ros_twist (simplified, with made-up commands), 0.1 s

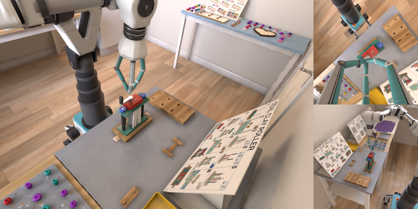R 472 -106 227, -10 -1 -99, 94 32 -10, 0, tips 0 -4 200, 5 3 200, -5 4 200. Base. Camera 835 -450 637, -41 60 -69, 76 64 10

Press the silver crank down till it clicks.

twist: {linear: {x: 0.005, y: 0.014, z: -0.010}, angular: {x: 0.05, y: -0.27, z: 0.40}}
gripper: {position: 0.000}
thumb: {thumb_x: 0.000, thumb_y: 0.000, thumb_z: 0.000}
index: {index_x: 0.000, index_y: 0.000, index_z: 0.000}
middle: {middle_x: 0.000, middle_y: 0.000, middle_z: 0.000}
cmd_vel: {linear: {x: 0.000, y: 0.000}, angular: {z: 0.00}}
